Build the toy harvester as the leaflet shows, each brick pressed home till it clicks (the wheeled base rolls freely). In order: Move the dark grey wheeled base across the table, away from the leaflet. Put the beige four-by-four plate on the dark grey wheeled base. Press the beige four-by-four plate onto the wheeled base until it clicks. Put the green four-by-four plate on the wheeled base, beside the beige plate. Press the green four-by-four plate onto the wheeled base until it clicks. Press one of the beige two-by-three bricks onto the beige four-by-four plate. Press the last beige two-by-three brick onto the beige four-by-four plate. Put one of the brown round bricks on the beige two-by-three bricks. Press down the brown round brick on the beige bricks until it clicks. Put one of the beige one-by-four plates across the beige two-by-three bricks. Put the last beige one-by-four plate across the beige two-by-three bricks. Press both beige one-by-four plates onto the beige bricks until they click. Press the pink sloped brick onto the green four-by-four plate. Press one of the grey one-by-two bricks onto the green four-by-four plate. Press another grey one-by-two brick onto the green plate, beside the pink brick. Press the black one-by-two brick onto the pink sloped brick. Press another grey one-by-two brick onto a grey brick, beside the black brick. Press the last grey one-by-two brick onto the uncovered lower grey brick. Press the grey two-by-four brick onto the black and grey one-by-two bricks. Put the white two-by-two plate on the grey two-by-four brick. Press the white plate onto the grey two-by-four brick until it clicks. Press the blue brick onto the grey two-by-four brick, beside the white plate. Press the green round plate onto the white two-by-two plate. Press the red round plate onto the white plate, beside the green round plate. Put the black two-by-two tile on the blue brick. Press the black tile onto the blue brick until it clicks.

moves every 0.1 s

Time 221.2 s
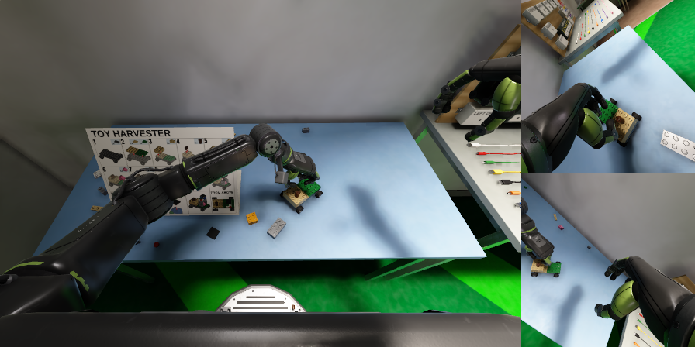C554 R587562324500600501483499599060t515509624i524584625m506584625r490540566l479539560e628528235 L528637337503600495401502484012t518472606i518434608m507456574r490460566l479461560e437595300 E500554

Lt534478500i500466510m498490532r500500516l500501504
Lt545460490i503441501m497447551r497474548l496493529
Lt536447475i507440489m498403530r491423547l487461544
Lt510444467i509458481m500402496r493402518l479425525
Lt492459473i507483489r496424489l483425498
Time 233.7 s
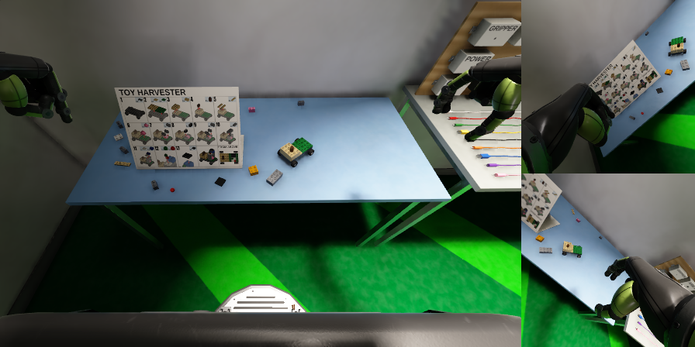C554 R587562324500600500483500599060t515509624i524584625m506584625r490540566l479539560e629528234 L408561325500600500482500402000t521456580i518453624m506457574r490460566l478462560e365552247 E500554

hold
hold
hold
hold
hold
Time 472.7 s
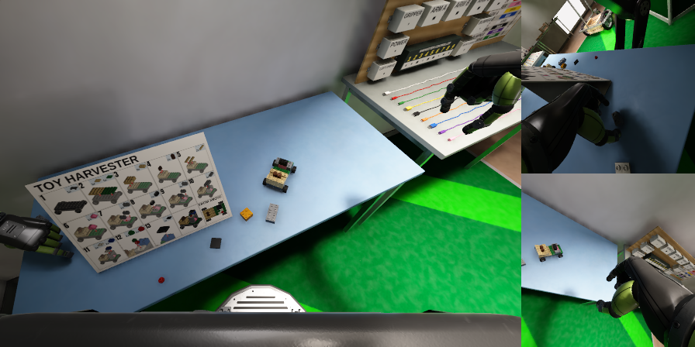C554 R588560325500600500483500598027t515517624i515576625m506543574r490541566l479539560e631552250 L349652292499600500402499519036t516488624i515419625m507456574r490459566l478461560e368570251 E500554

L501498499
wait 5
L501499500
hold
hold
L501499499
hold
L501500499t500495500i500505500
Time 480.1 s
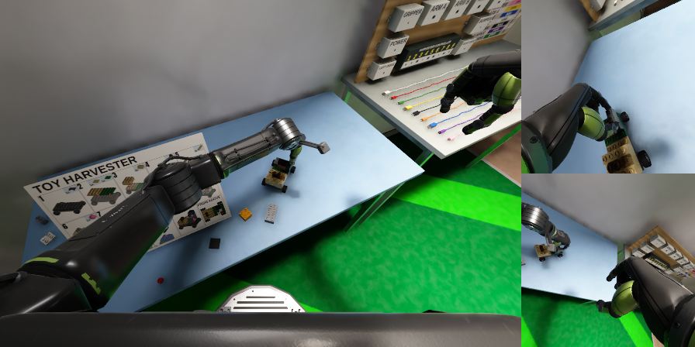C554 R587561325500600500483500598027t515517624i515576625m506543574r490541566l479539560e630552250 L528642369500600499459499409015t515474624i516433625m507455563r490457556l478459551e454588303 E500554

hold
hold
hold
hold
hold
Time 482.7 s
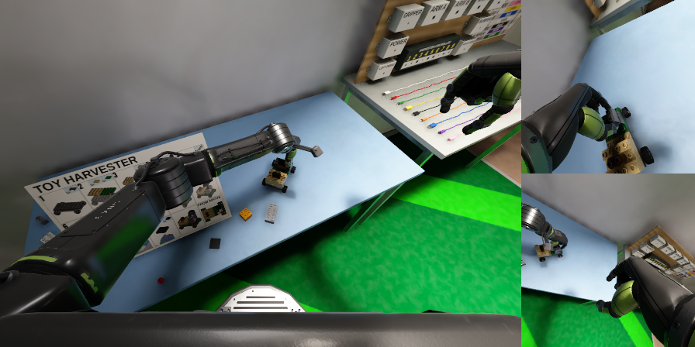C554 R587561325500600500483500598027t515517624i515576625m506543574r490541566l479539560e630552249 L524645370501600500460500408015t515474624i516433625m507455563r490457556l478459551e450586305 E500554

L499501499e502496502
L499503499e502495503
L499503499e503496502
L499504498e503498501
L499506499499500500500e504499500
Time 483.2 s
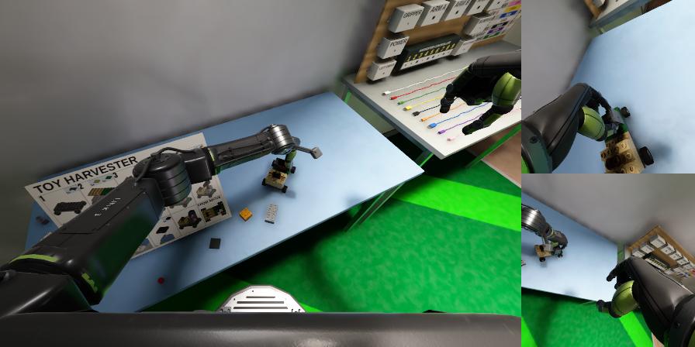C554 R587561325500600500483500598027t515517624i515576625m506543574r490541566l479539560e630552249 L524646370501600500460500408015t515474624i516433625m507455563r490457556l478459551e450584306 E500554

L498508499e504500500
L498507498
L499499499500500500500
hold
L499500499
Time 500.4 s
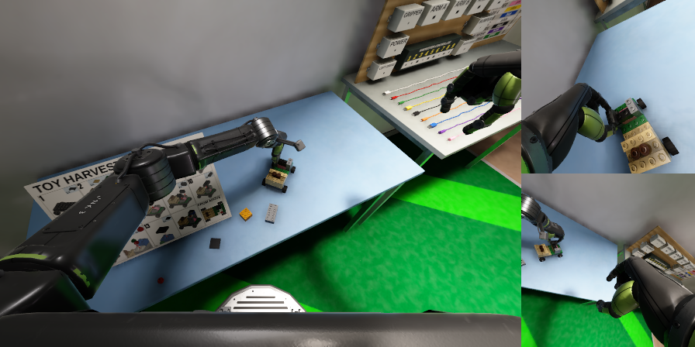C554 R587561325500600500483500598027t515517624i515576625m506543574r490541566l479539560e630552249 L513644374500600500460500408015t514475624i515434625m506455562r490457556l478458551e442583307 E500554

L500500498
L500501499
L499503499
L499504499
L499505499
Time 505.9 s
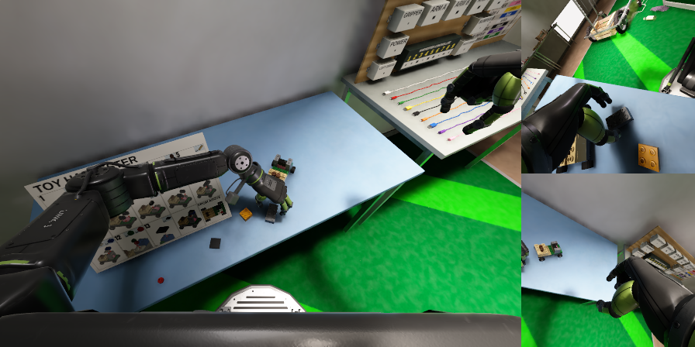C554 R587561325500600500483500598027t515517624i515576625m506543574r490541566l479539560e630552250 L507652326500600500404500527056t515489625i523418626m506418626r490460566l478461559e419588300 E500554

L499503499
hold
hold
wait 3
L499504500t500495500i500504500m500505500
L500509501
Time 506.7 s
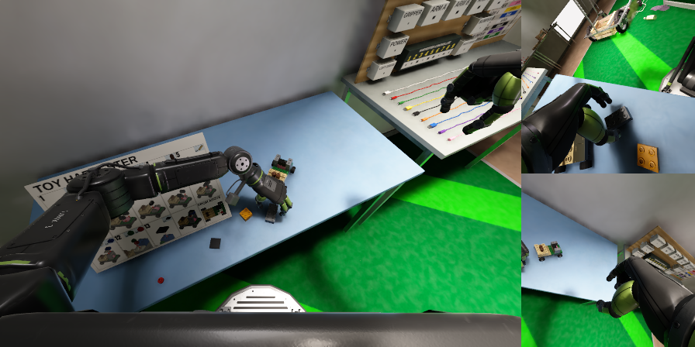C554 R587561325500600500483500598027t515517624i515576625m506543574r490541566l479539560e630552250 L507653326500600500404500526054t515488625i523418626m506419626r490460566l478461559e420589300 E500554

L500512500t500495500i500505500m500505500
L500512500t500496500i500505500m500505500
L499511499t500496500i500506500m500505500e504503500
L499509499t500496500i500506500m500505500
Lt500496500i500506500m501505500
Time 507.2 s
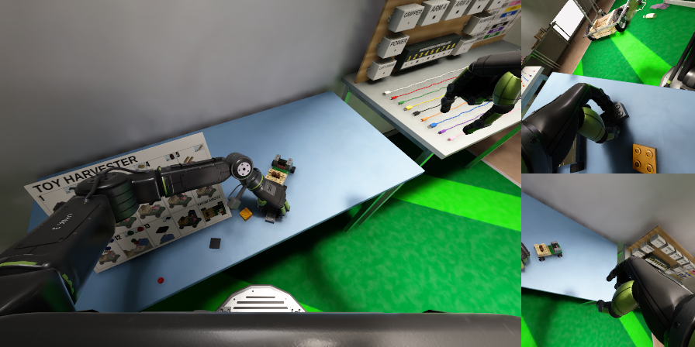C554 R587560325500600500483500598027t515517624i515576625m506543574r490541566l479539560e630552250 L507660326500600500404500526039t515481625i523427626m506428626r490460566l478461559e422591299 E500554

L499501499t500496500i500507500m501505500
Lt500495500i500507500m500506500
Lt499495500i500507500m500506500
Lt499500500i500502500m500506500
Lt500495499i500503499m500502499r500500499
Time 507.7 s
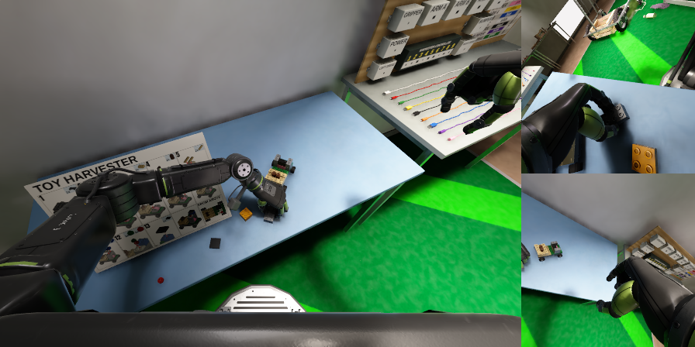C554 R587560325500600500483500598027t515517624i515576625m506543574r490541566l479539560e630552250 L507660326500600500404500526029t515478625i524434626m506434626r490460566l478461559e422592299 E500554

Lt501488497i499505498m500503498r500500497l500499498
Lt502481495i499508497m499505496l501500497
L499497499m499507497r500500497l501499497
L499487499i499510497m499508497r500500497l501499498
L500476501500497500500r500500497l501499498
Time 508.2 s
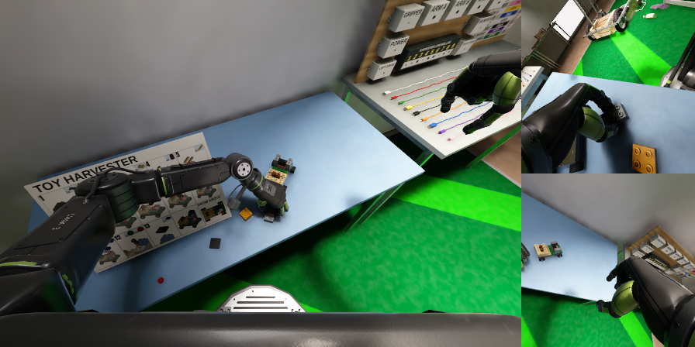C554 R587560325500600500483500598027t515517624i515576625m506543574r490541566l479539560e630552250 L507658326500600500404500526027t515476624i524434625m506434625r490460562l479460556e421591299 E500554

L502464508500487500500r500500497l500500498
L504457516500476500500r500500497l500500498
L505461525500470500500
L507470531499467499500r500499497l500499498e502483509
L509478534499466499500
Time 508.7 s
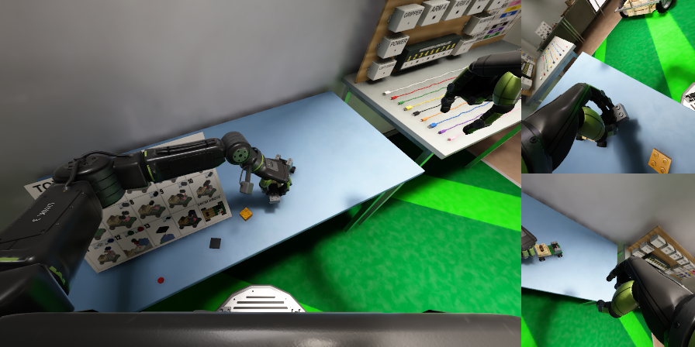C554 R587560325500600500483500598027t515517624i515576625m506543574r490541566l479539560e631552250 L510640337500600500401500484027t515476624i524435625m506434625r490460559l479459553e418582303 E500554

L509483535500466500500
L509486535500465500500r499499499l500499499
L509487537501465500500
L509489539501466500500
L509491541500467501500r500499499
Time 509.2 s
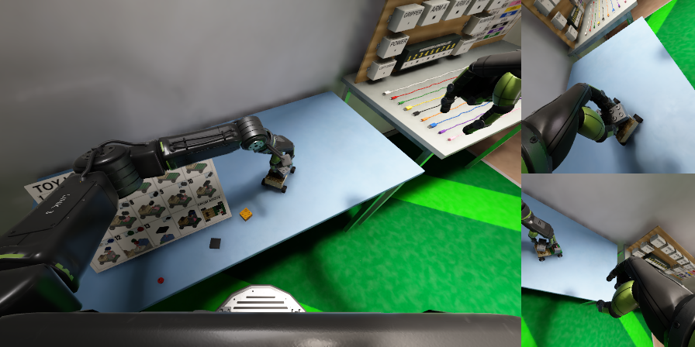C554 R587561325500600500483500598027t515517624i515576625m506543574r490541566l479539560e630552250 L515633357501600500431500428027t515476624i524435625m506434625r490458557l478458551e428580307 E500554

L510498541500470501500
L509507537501476500500
L505514522501486500500e527502500
L500516507
L498510500501499500500
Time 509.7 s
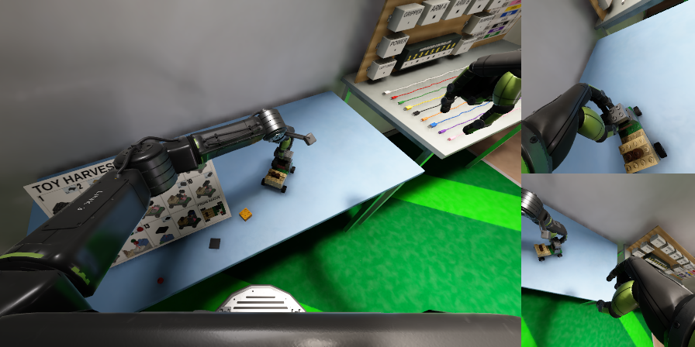C554 R587561325500600500483500598027t515517624i515576625m506543574r490541566l479539560e630552249 L518636372500600499460500408027t515476624i524435625m506434625r490458556l478458551e443580308 E500554

L498504498
hold
hold
hold
hold
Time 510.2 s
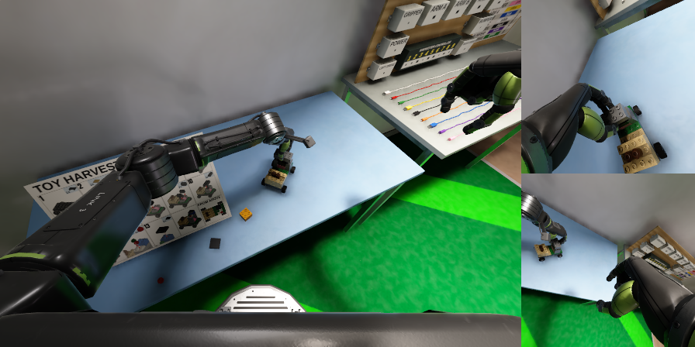C554 R587560325500600500482500598027t515517624i515576625m506543574r490541566l479539560e630552250 L518638372500600500460500408027t515476624i524435625m506434625r490458556l478458551e443581308 E500554

hold
L500501500
L500502500499500499500
L500502500
hold
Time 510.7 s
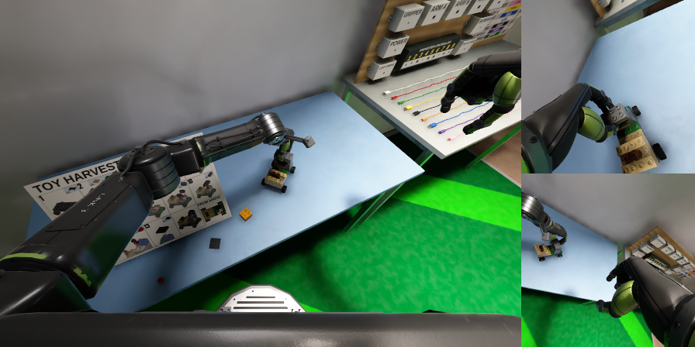C554 R587560325500600500483500598027t515517624i515576625m506543574r490541566l479539560e630552250 L519639372501600499460499408027t515476624i524435625m506434625r490458556l478458551e444581308 E500554

hold
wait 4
L499498499501501500500
L499498498
L499499498
L499500498
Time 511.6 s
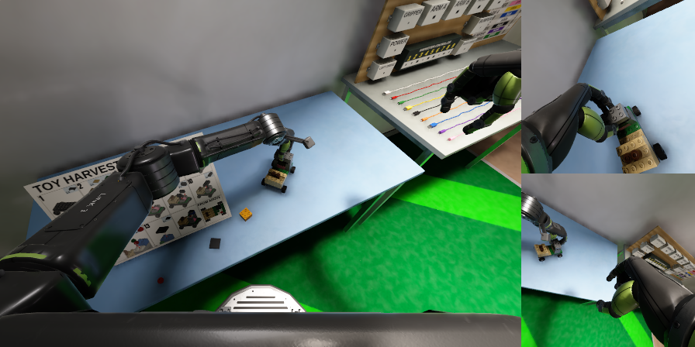C554 R587560325500600500483500598027t515517624i515576625m506543574r490541566l479539560e630552250 L519639372501600500459500409027t515476624i524435625m506434625r490458556l478458551e444581308 E500554

L499501499
hold
L499501499
L499503499
L499504499
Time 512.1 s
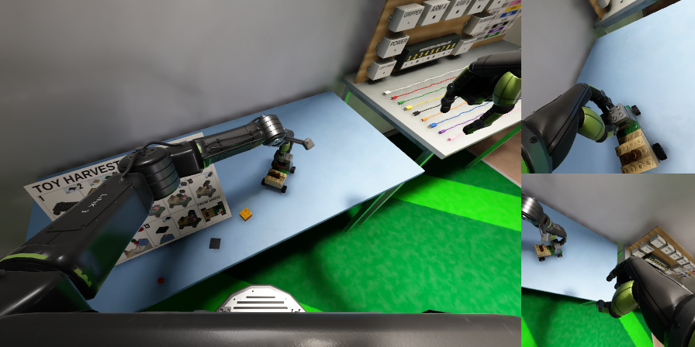C554 R587560325500600500483500598027t515517624i515576625m506543574r490541566l479539560e630552250 L519640372501600500459500409027t515476624i524435625m506434625r490458556l478458551e444582307 E500554

L499504498
L499506498
L499499499
hold
L499499499
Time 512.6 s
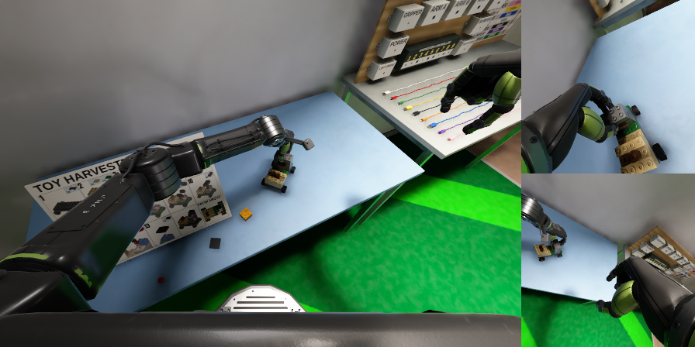C554 R587560325500600500483500598027t515517624i515576625m506543574r490541566l479539560e630552250 L519641373501600500459500409027t515476624i524435625m506435625r490458556l478458551e444582307 E500554

hold
hold
hold
hold
hold
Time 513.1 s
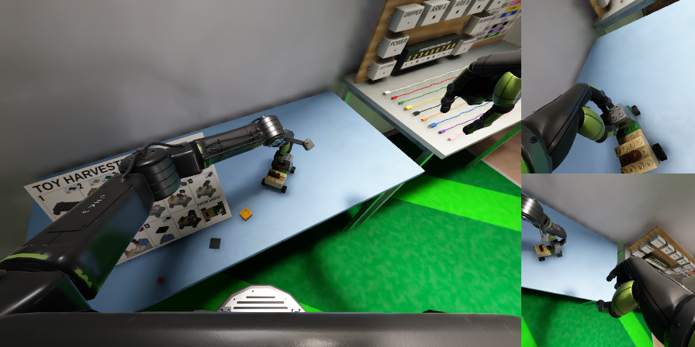C554 R587560325500600500483500598027t515517624i515576625m506543574r490541566l479539560e630552250 L519641372501600500459500409027t515476624i524435625m506435625r490458556l478458551e444582307 E500554

Lt503477494i498513497m500510497r500499500
L499502499t504464486i497520493m500516493r500500501
L499505499t506456480i496524491m499521491
L499508498t506455479i497524490r500499500
L499510498
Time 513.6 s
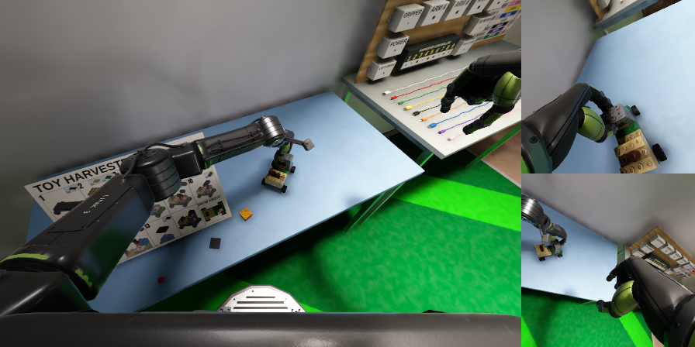C554 R587560325500600500483500598027t515517624i515576625m506543574r490541566l479539560e630552250 L519641373502600500459501409025t515475624i522435626m505435625r490458557l478458551e445583308 E500554

L498512498m500521490
L498512498r500500499
L499512497
L499513496
L499514496
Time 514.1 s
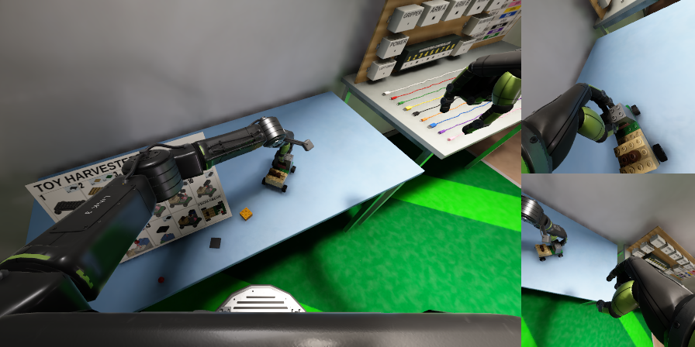C554 R587560326500600500483500598027t515517624i515576625m506543574r490541566l479539560e631552251 L519642374502600501459501409025t516475624i526436625m507435625r490457556l478458551e446583308 E500554

L499515496
hold
hold
L499505495t503467488i496517494m498515494
L499498495t501490498i499505499m499505499
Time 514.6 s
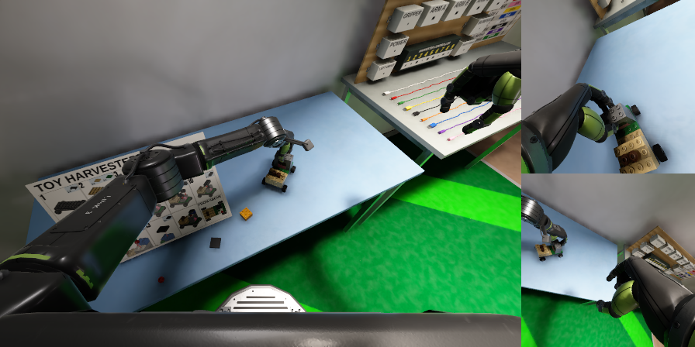C554 R587560326500600500483500598027t515517624i515576625m506543574r490541566l479539560e631552251 L519642373501600500460501409025t516476624i526436625m507435625r490457556l478458551e445583308 E500554

L499496497t500501500i500499500m500499500
L500496498t500503500i501497500m501497500
Lt500504499i501493499m501495499r500500501
L499494498t500508499i500487499m500488499r500501502l500500503
L498487499t500505500i498490500m499491500r500502506l501502505
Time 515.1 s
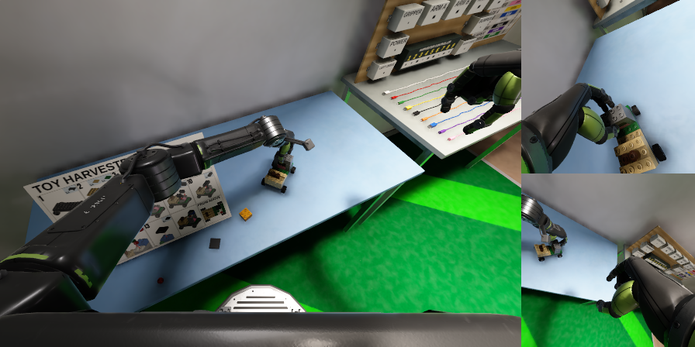C554 R587560325500600500483500598027t515517624i515576625m506543574r490541566l479539560e630552250 L519640372501600500459500409038t516481624i526428625m508429625r490457557l478458552e444583307 E500554

L498477499t500502501i498495501m499495501r500501504l501503504
L499464500r500503504l501502504
L499454500i499501500r500502503l500500503
L499449499t500499500r500502503l500500503e496474509
L499448498r500500502e497473508
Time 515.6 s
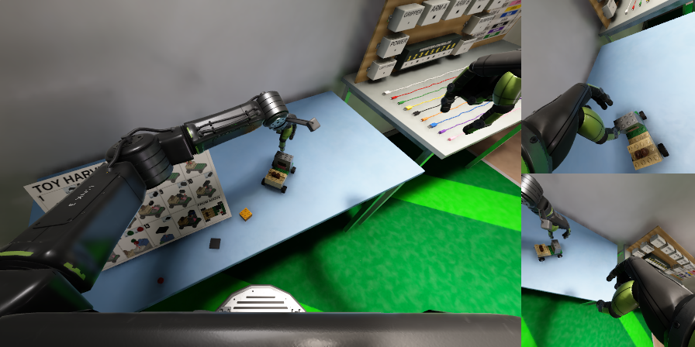C554 R587560325500600500483500598027t515517624i515576625m506543574r490541566l479539560e630552249 L519624372501600500459501409045t516483625i524424626m507424625r490461563l479460558e441574310 E500554

L499447499r500500502e499472507
L499447499r500499501l500500501
L499449499r500499501
L499453499r500499501
L499463499
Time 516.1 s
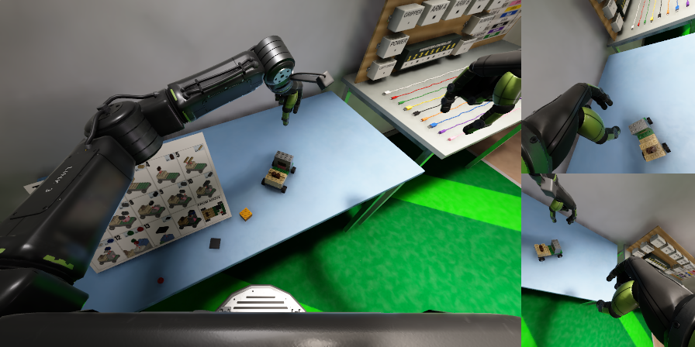C554 R587560325500600500483500598027t515517624i515576625m506543574r490541566l479539560e630552250 L519594372501600500459501409044t516483624i524424625m507424625r490460565l478461560e441560313 E500554

L499473499
L499485499
hold
hold
hold
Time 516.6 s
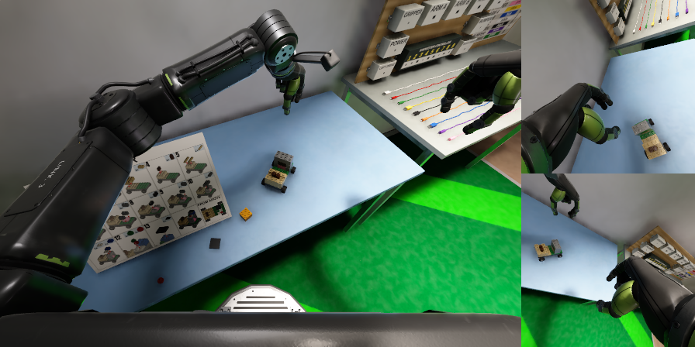C554 R587560325500600500483500598027t515517624i515576625m506543574r490541566l479539560e630552250 L519587372501600500459500409044t516483624i524424625m507424625r490460566l478461560e442557314 E500554

L499499499 B501502504
B503507515
B506514530
B509522545
B512529557
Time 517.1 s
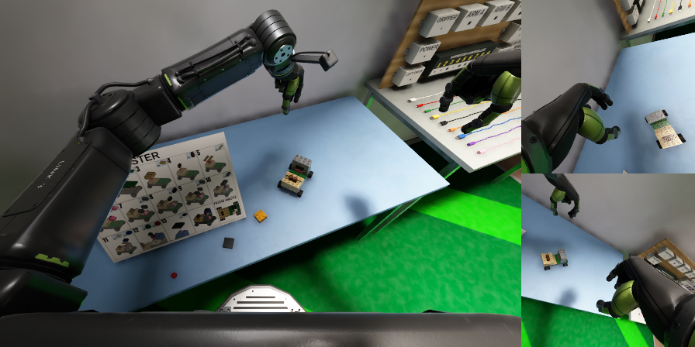C554 R586561325499600500483500598027t515517624i515576625m506543574r490541566l479539560e630552248 L517587373501600500459500409044t516483624i524424625m507424625r490460566l478461560e443557315 E500554

B513533565
B514534570
B513534570
B512532566
B511529558
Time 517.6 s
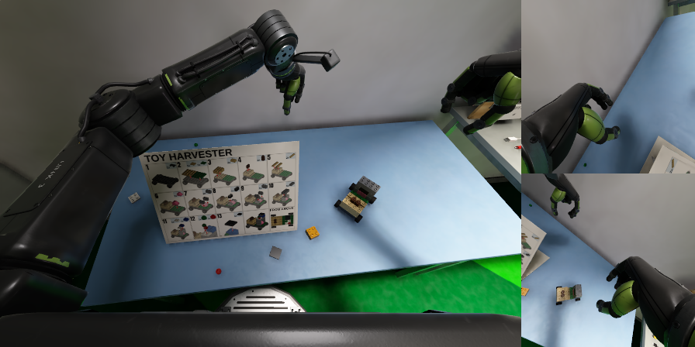C554 R587560325500600500482500598027t515517624i515576625m506543574r490541566l479539560e633552245 L519587371501600500459500409044t516483624i524424625m507424625r490460566l478461560e445557314 E500554

B509523547
B507516533
B504508517
hold
hold
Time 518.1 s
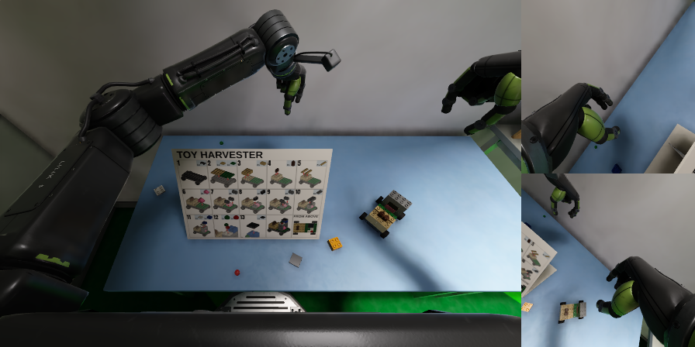C554 R588560324500600500483501598027t515517624i515576625m506543574r490541566l479539560e632552248 L519587371502600500459500409044t516483624i524424625m507424625r490460566l478461560e443557313 E500554

hold
hold
hold
hold
hold
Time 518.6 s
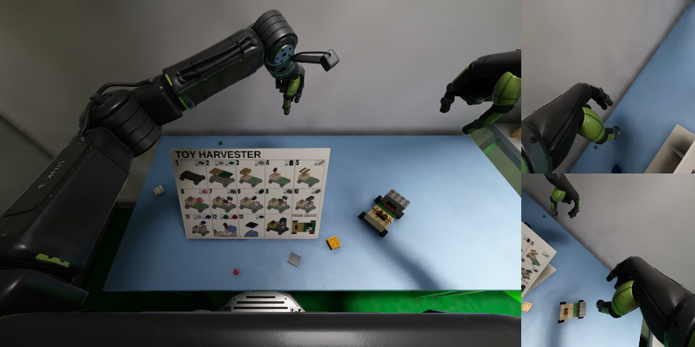C554 R587560325500600500483500598027t515517624i515576625m506543574r490541566l479539560e631552250 L519587372501600500459500409044t516483624i524424625m507424625r490460566l478461560e442557314 E500554

hold
hold
Lt500501500i500498500m500501499
L498499499t499508501i498490501m499513493
Lt499518501i495480501m498526477
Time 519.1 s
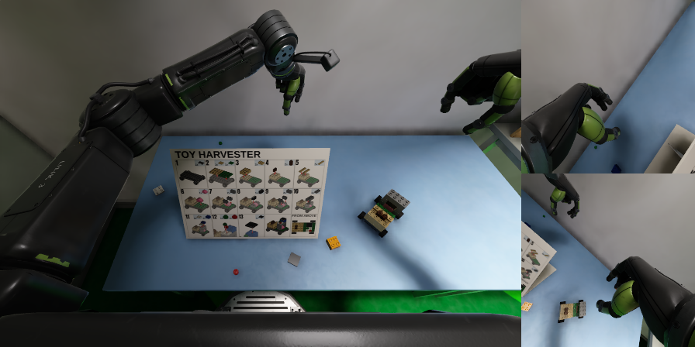C554 R587560325500600500483500598027t515517624i515576625m506543574r490541566l479539560e630552250 L519587372501600500459500409047t515487625i523417626m506432621r490460566l478461560e441557314 E500554

Lt499525499i494476499m499530459
Lt500522498i494481497m501519461
Lm501507477
Lm500502491
Lm500500495
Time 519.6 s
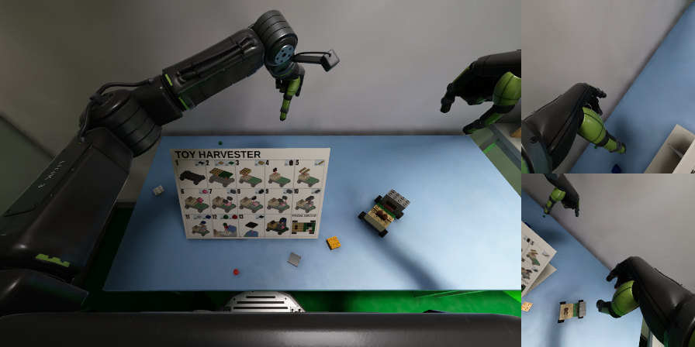C554 R587560325500600500483500598027t515517624i515576625m506543574r490541566l479539560e630552250 L519587372501600500459500409071t515512623i516395624m506457578r490460566l478461560e441557314 E500554

Li499500500m500499495
hold
hold
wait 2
L489503500t500487502i500506502
L478509501500501500500t500484500i500511502
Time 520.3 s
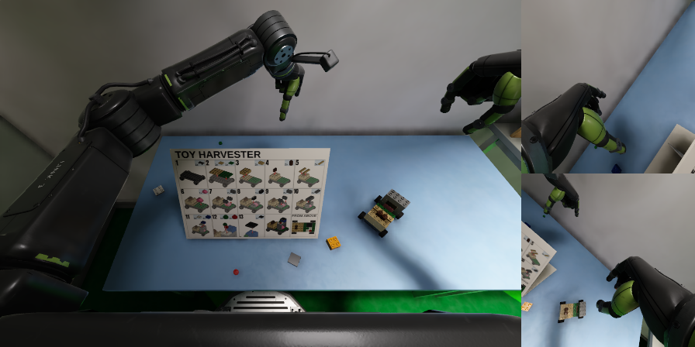C554 R587561325500600500483500598027t515517624i515576625m506543574r490541566l479539560e630552250 L517588372501600500459500409069t515510623i515396624m506456574r490460566l478461560e440557314 E500554

L464516503500502500500t500484497i500512501
L456520503500504500500t500488491i500511498
L451521504500504500500t501488484i500509492
L451522504500505500500t501490486i501513483
L451523504500505500500t501492491i501511484e464512487
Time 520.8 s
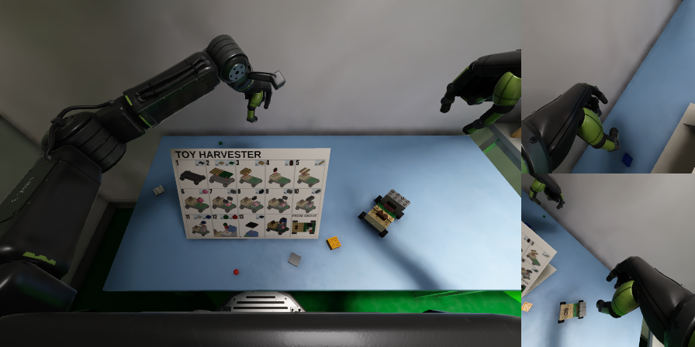C554 R587560325500600500482500598027t515517624i515576625m506543574r490541566l479539560e631552249 L495598375501600500453501412034t516486610i515417618m506456574r490460566l478461560e421566309 E500554

L451523504500505500500i501509490e465510485
L451522503500506500500t500496499i500503497
L451522501500506500500t500499499
L450523498500506500500t500496499i501503499m500500499r500500499l500500499
L450522495500506500500t500499500i500501500m501500500r499500500l501500500
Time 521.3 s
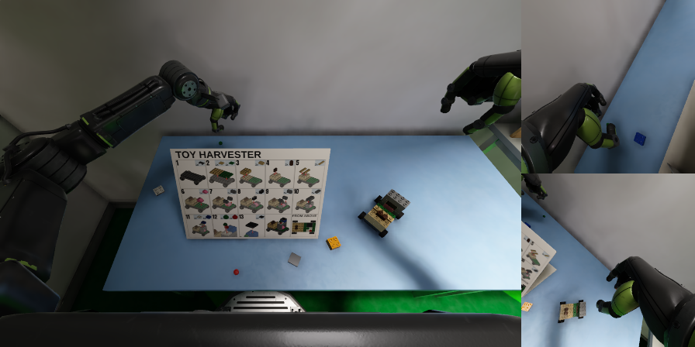C554 R587561325500600500483500598027t515517624i515576625m506543574r490541566l479539560e631552249 L469611376500600500444500417025t516480606i516425607m506456574r490460566l478461560e403572300 E500554

L451522491500507500500t500497500i501504499m500500499r500500499l501500499
L452522488500507500500t500502500i500500501m500500501r500500501l501500500
L453522483500506500500t500501500
L454521480500506500500
L454520479500506500500i500499500e475501473
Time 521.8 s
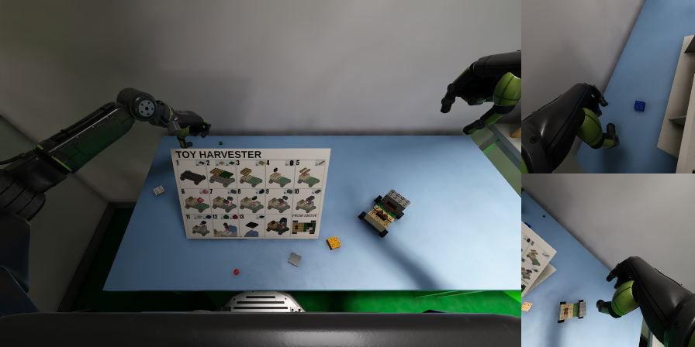C554 R588561325500600500483500598027t515517624i515576625m506543574r490541566l479539560e631552249 L443624369500600501434501425023t516480606i517427608m506456574r490460566l479461559e389576286 E500554

L455520478499506500500e478499474
L455521477499506500500
L455521477500506500500
L455522477500506500500
L457525478500505500500
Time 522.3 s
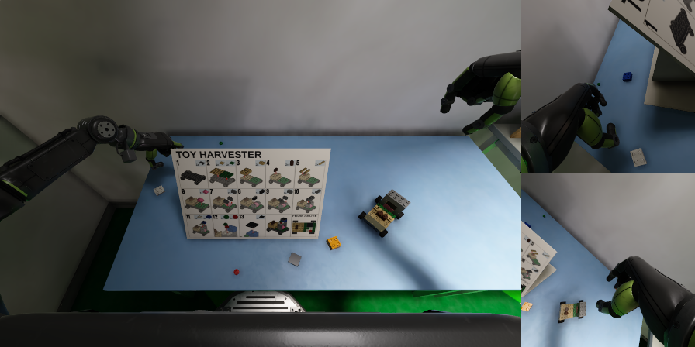C554 R588561325500600500483500598027t515517624i515576625m506543574r490541566l479539560e631552249 L419636358500600500426500433024t516480606i517426608m506456574r490460566l479461559e378576272 E500554

L461530480500505500500
L466535482500504501500
L476537487500503501500
L486537493500503501500
L494530497
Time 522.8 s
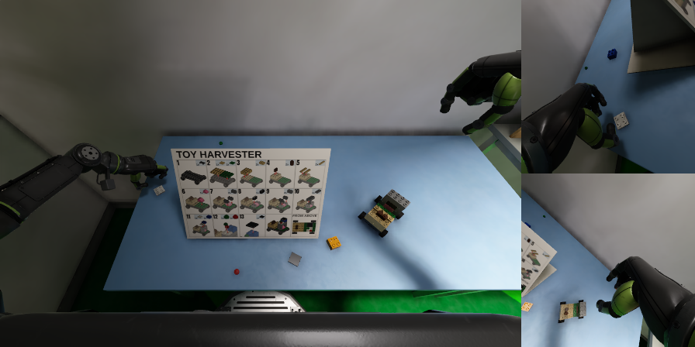C554 R588561325500600500483500598027t515517624i515576625m506543574r490541566l479539560e631552250 L404654350500600500421500438024t516480606i517426608m506456574r490460566l479461559e378582267 E500554

L499521498
L501510499
hold
L500499499
hold
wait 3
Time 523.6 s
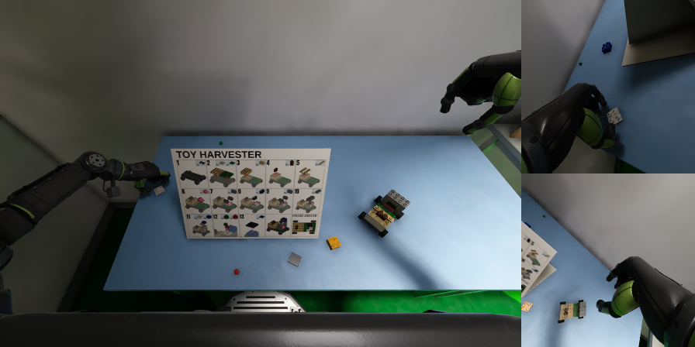C554 R588561325500600500483500598027t515517624i515576625m506543574r490541566l479539560e631552250 L404660350500600500421500439024t516480606i517426608m506456574r490460566l479461559e380585268 E500554

hold
hold
L501499499
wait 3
L500500500
L500502500500500499500
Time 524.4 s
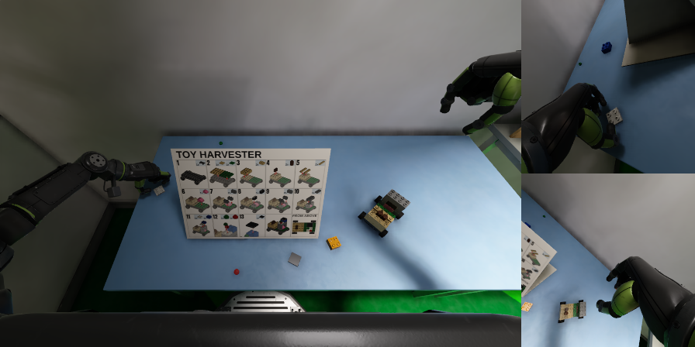C554 R588561325500600500483500598027t515517624i515576625m506543574r490541566l479539560e631552250 L404661350500600500421500439024t516480606i517426608m506456574r490460566l479461559e380585268 E500554

L500506500
L500511500
L500512500
L500510499
L499507499
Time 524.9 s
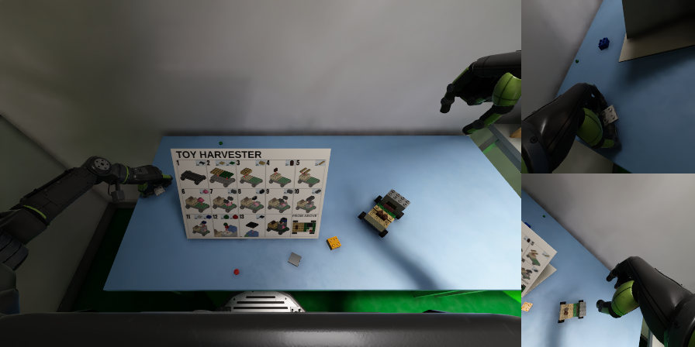C554 R588561325500600500483500598027t515517624i515576625m506543574r490541566l479539560e631552249 L404666350501600500421500439024t516480606i517426608m506456574r490460566l479461559e383589269 E500554

L500504499
L500503499
hold
Li499499501
hold
L500501499
hold
L499501499
Li499498502
hold
L499500498t501495500i500504501
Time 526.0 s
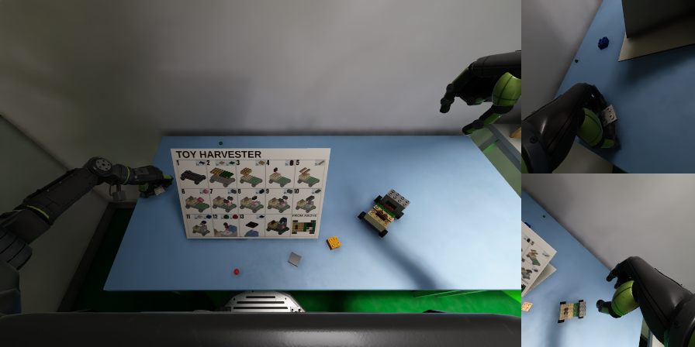C554 R588561325500600500483500598027t515517624i515576625m506543574r490541566l479539560e631552250 L404667351501600500421501439023t516480606i517427607m506456574r490460566l479461559e384589270 E500554

L499497498
L499496498i501505500
Lt500497500i500505500
Li501505500
Lt500502500i500501500
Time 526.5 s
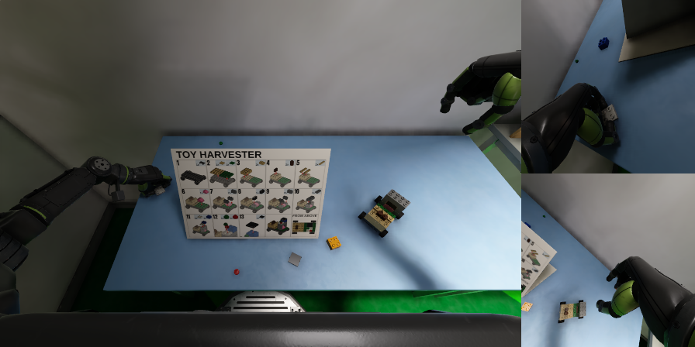C554 R588561325500600500483500598027t515517624i515576625m506543574r490541566l479539560e631552250 L404666350501600500421500439016t517475607i517432608m506456574r490460566l479461559e383589269 E500554

Lt500499499i501503498m500500499r500500499
Lt501494498i501506497m500500497r500500497l500500497
Lt500492497i501508496
Lm500500497r500500497
Lt501491497i502511496m500500497r500500497l500500498
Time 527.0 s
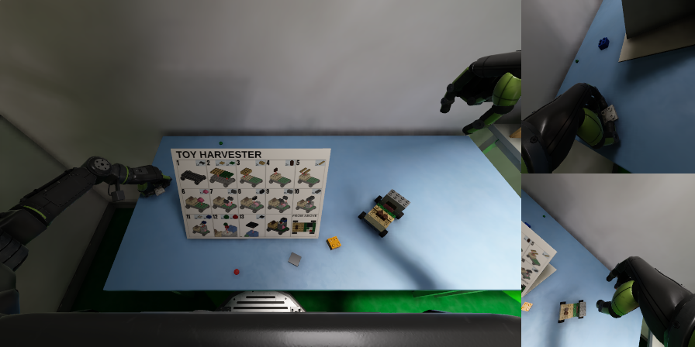C554 R588561325500600500483500598027t515517624i515576625m506543574r490541566l479539560e631552250 L404666350500600500421500439016t517475607i517433607m506456571r490460563l479461557e383589269 E500554

Lm500500497r500500497l501500498
Lm500500497r500500497l501499498
Lm500500497r500500497l500499498
hold
L500494499t500490496m500500497r500499497l500500498
